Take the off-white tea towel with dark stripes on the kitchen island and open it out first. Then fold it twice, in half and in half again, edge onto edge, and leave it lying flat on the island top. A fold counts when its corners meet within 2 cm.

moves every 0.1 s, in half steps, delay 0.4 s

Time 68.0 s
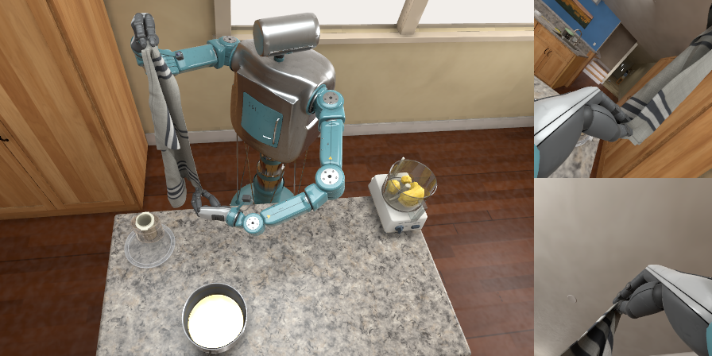C555 R443623422530483406494401516000t514544624i521550626m503551625e421707511 L460755412448505586586500552000t514460625i522452625m505451626e567736414

R500510500 L517468467488482507500
R500514498502500500500 L521466467486480505500
R500516498504502500500 L524464465486480505500m500514492
R500518498504502500500 L526462463486478507500
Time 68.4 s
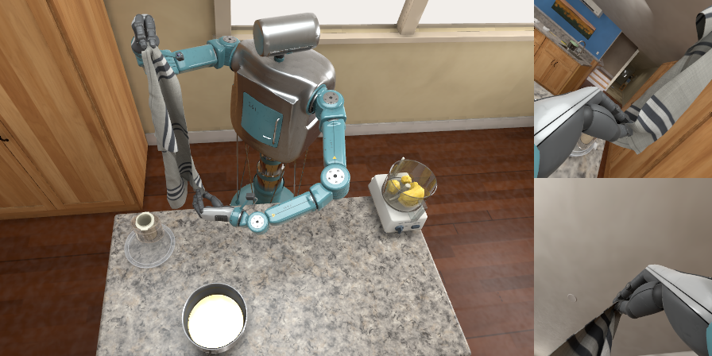C555 R443624422530484406494401515000t514544624i521551626m503551625e421707511 L462751407441508581581505558000t514460625i522452625m505451626e571735413

R502520498504502500500 L530458461484478507500
R500524496504502500500 L534458459482476505500
R500526496506502502500 L536456460482474505500
R500530496506502502500 L538456462482474505500
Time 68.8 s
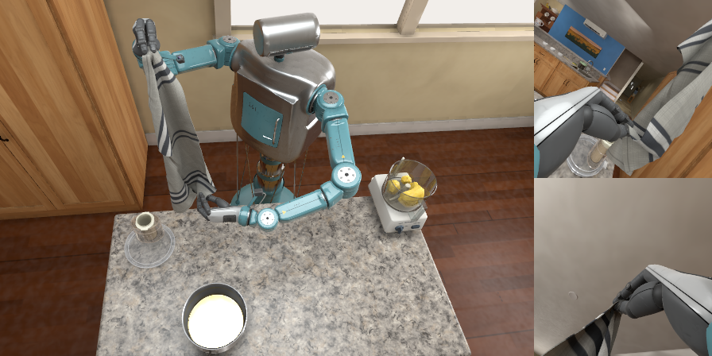C555 R443627422529485405495401514000t514544624i521551626m503551625e419709512 L466744400430513570571515568000t513460625i522452625m505451626e579733414

R502532496506502500500 L540456462480474503500
R500536492506504500500 L544458460478472501500
R500540490508504502500 L546458460478472501500t507462479
R500542490508504502500 L548460460478472499500
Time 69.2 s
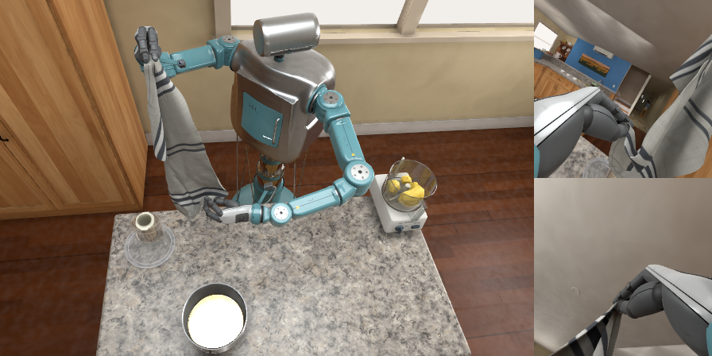C555 R443633421528489405496401510000t514544624i521551626m503551625e418711514 L473735391418518554557528577000t513459625i521452625m504452626e588731415

R500546490508504500500 L550462460478470497500
R501550486510504500500 L552464460478470497500
R503552484510504502500 L554470460478468495500
R503554482510504502500 L554474460478468491500
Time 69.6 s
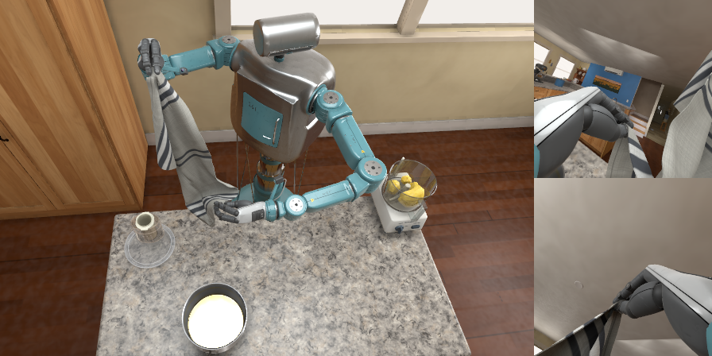C555 R443641419525494403497400506000t514544624i521551626m503551625e416715515 L482726381409524533541541582000t513459625i521453625m504452626e597729418

R501556482510504502500 L556476460478468489500
R499560480512506501500 L558480459480468489500
R501564476512506501500 L558486461481468487500
R503566472512506503500 L558490461483468485500
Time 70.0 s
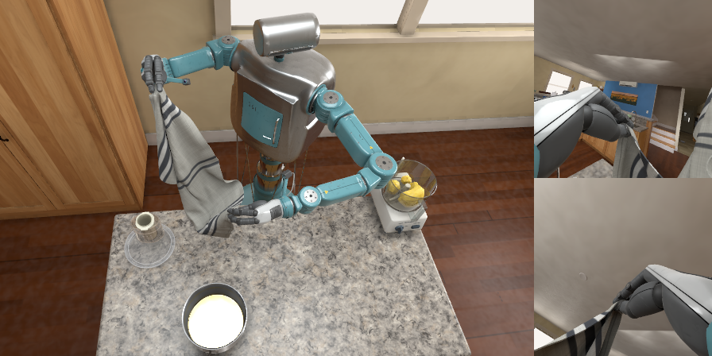C555 R444652416522500403498400499000t514544624i521551626m503551625e414719517 L493719372405531507523553581000t513459625i521453625m504452626e606727421

R503566470514506503500 L560494459485468483500
R503568470514506503500e502514498 L562498459485468483500
R503568468512506503500e504516496 L562504461487468481500
R502572466514506501500 L562506461489468479500
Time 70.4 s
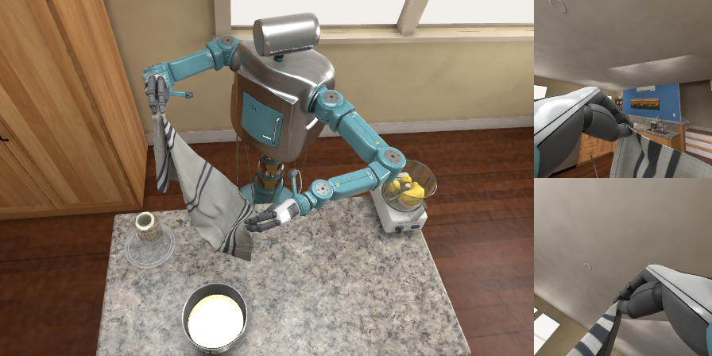C555 R444665411519508402498400491000t514544624i521551626m503551625e414725517 L505716362410538480510564577000t513459624i521453625m504452626e612724425

R502574462514506501500 L564510459491468478500
R502572462514506503500 L564514461491470478500
R504574460514506503500 L564518463493470476500
R502572458514506503500 L564520465495470476500
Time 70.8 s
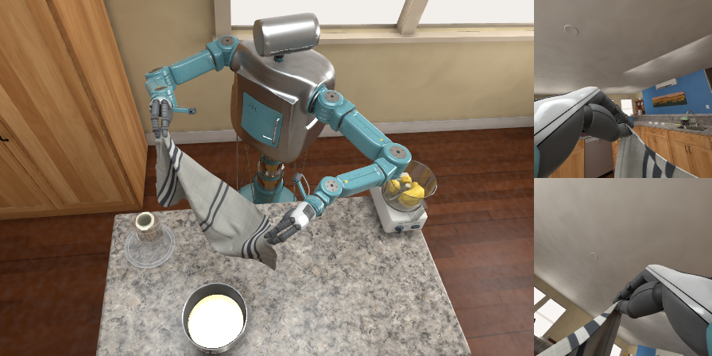C555 R444680405514518403500402482000t514544624i521551626m503551625e415729516 L519716353423546456501570571000t513459624i521453625m504452626e617723428

R502572458514506503500 L563520469497472476500
R504572458514506503500 L563524471499472476500
R504570458512506501500 L561524473499474476500
R502568456512506501500 L559524477501476476500
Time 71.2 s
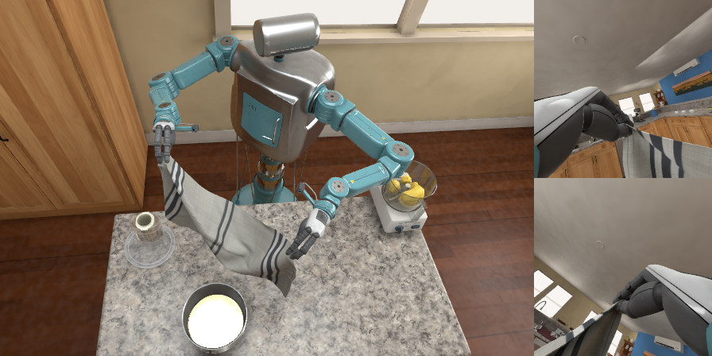C555 R445696396510528404500404472000t514544624i521551626m503551625e418733513 L533720344444555438499574567000t513459624i521453625m504452626e619723430

R502564456512506503500 L559524479501476476500
R502560460512506503500 L557524481503478476500
R504556462512506503500 L555522484503480476500
R504554464510506502500 L553522488503480478500
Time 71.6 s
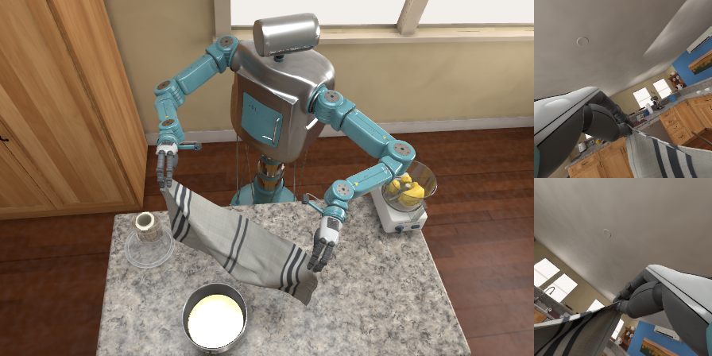C555 R445712387505537407499407463000t514544624i521551626m503551625e423738508 L548725337467562428499575566000t513459624i521453625m504452626e621723432

R502548466510504500500 L548520490505480480500
R501542468508504500500 L546518492505482482500
R501534474506504500500e531494481 L540516494505486482500
R503530480506502500500e525494485 L536514496505488484500
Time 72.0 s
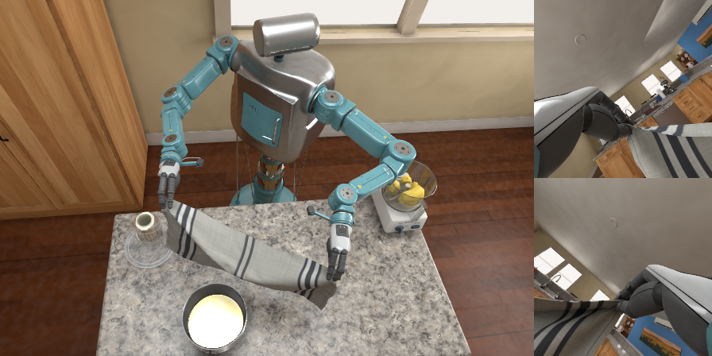C555 R445725379501545410500410455000t514544624i521551626m503551625e430740503 L561730333490567426502574567000t513458624i521452625m504452626e622723433

R500516490e512494491 L522508497502492492500
Re502498496
hold
hold
